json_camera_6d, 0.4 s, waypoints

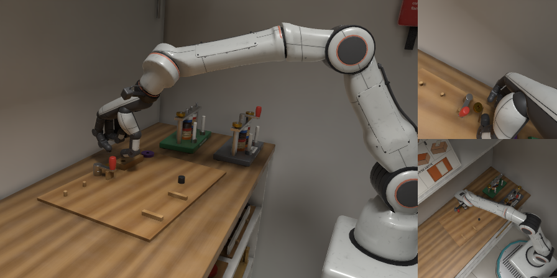R -250 43 971, -8 94 32, -86 -23 46, 20, tips 24 37 155, 24 95 156, 9 62 105, -14 57 93, -30 55 85. Base. Camera 1276, 9 -95 -31
{"arm": {"position": [-0.250, 0.043, 0.971], "rotation": [-0.509, 0.237, -0.828, -0.857, -0.230, 0.461], "gripper": 0.020, "thumb": [0.024, 0.037, 0.155], "index": [0.024, 0.095, 0.156], "middle": [0.009, 0.062, 0.105], "ring": [-0.014, 0.057, 0.093], "little": [-0.030, 0.055, 0.085]}, "base": [0.000, 0.000, 0.000]}

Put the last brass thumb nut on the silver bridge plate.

{"arm": {"position": [-0.258, 0.059, 0.965], "rotation": [-0.514, 0.229, -0.826, -0.853, -0.234, 0.466], "gripper": 0.020, "thumb": [0.024, 0.037, 0.155], "index": [0.024, 0.095, 0.157], "middle": [0.009, 0.062, 0.105], "ring": [-0.014, 0.057, 0.093], "little": [-0.030, 0.056, 0.084]}, "base": [0.000, 0.000, 0.000]}
